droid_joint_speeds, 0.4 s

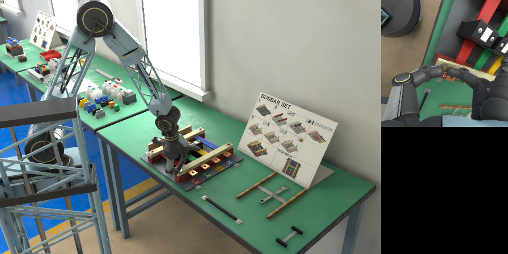R joints 90 24 0 134 33 17 -79, 99 -497 75, 15 -14 -98, 72 -66 21, 7, tips 0 -16 158, 30 125 157, 0 15 161, -30 125 157. Torso joints 480. Base. Camera -1273 -256 1066, 85 -18 -49, -23 -97 -4

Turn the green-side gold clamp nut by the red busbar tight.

[-0.33, -0.03, -0.29, 0.08, 0.23, -0.16, 0.70, 1.00, 0.000, 0.014, -0.005, 0.000, -0.028, 0.022, 0.000, -0.019, -0.009, 0.000, -0.028, 0.022, 0.000, 0.000, 0.000, 0.000]
